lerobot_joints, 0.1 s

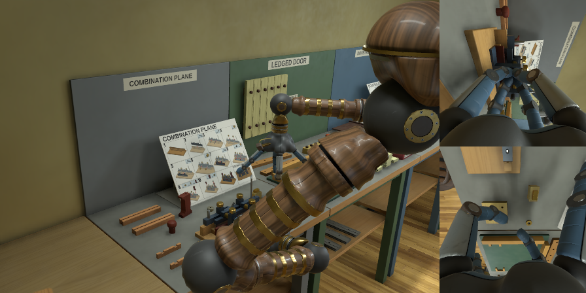R joints 33 68 -84 83 67 -92 86, 757 -147 114, 0 1 -100, 79 -62 0, 34, tips 0 -27 163, 145 0 159, 0 27 162, -145 0 158. L joints 56 49 -140 111 -55 -91 -27, 616 140 69, 99 11 -6, -3 71 70, 0, tips 0 10 180, 11 -1 181, 0 -10 181, -12 0 180. Torso joints 395. Base. Camera -248 854 728, 76 -55 -33, -58 -81 1
{"right_j1.pos": 32.9, "right_j2.pos": 67.7, "right_j3.pos": -84.3, "right_j4.pos": 82.8, "right_j5.pos": 67.3, "right_j6.pos": -92.1, "right_j7.pos": 86.4, "right_grip.pos": 17, "right_thumb_x.pos": 0.0, "right_thumb_y.pos": -26.8, "right_thumb_z.pos": 162.9, "right_index_x.pos": 144.6, "right_index_y.pos": -0.1, "right_index_z.pos": 158.9, "right_middle_x.pos": 0.0, "right_middle_y.pos": 26.7, "right_middle_z.pos": 162.5, "right_ring_x.pos": -145.5, "right_ring_y.pos": -0.3, "right_ring_z.pos": 157.7, "left_j1.pos": 55.6, "left_j2.pos": 49.4, "left_j3.pos": -139.9, "left_j4.pos": 111.5, "left_j5.pos": -55.2, "left_j6.pos": -90.6, "left_j7.pos": -27.1, "left_grip.pos": 0, "left_thumb_x.pos": 0.0, "left_thumb_y.pos": 9.6, "left_thumb_z.pos": 179.9, "left_index_x.pos": 11.1, "left_index_y.pos": -0.7, "left_index_z.pos": 180.7, "left_middle_x.pos": -0.5, "left_middle_y.pos": -10.4, "left_middle_z.pos": 180.9, "left_ring_x.pos": -11.9, "left_ring_y.pos": -0.2, "left_ring_z.pos": 180.1, "t1.pos": 394.8, "forward.pos": 0.0, "left.pos": 0.0, "turn_left.pos": 0.0}

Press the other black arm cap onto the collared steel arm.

{"right_j1.pos": 33.0, "right_j2.pos": 67.7, "right_j3.pos": -84.4, "right_j4.pos": 83.1, "right_j5.pos": 67.2, "right_j6.pos": -92.2, "right_j7.pos": 86.6, "right_grip.pos": 17, "right_thumb_x.pos": 0.0, "right_thumb_y.pos": -26.6, "right_thumb_z.pos": 162.7, "right_index_x.pos": 146.3, "right_index_y.pos": -0.1, "right_index_z.pos": 157.3, "right_middle_x.pos": 0.0, "right_middle_y.pos": 27.0, "right_middle_z.pos": 162.6, "right_ring_x.pos": -145.1, "right_ring_y.pos": -0.3, "right_ring_z.pos": 158.4, "left_j1.pos": 55.8, "left_j2.pos": 49.5, "left_j3.pos": -140.1, "left_j4.pos": 111.6, "left_j5.pos": -55.4, "left_j6.pos": -90.8, "left_j7.pos": -27.2, "left_grip.pos": 0, "left_thumb_x.pos": 0.0, "left_thumb_y.pos": 2.1, "left_thumb_z.pos": 176.1, "left_index_x.pos": -0.6, "left_index_y.pos": -0.3, "left_index_z.pos": 174.7, "left_middle_x.pos": -0.4, "left_middle_y.pos": 1.6, "left_middle_z.pos": 174.7, "left_ring_x.pos": -1.1, "left_ring_y.pos": 0.1, "left_ring_z.pos": 174.3, "t1.pos": 394.8, "forward.pos": 0.4, "left.pos": 0.0, "turn_left.pos": 0.0}
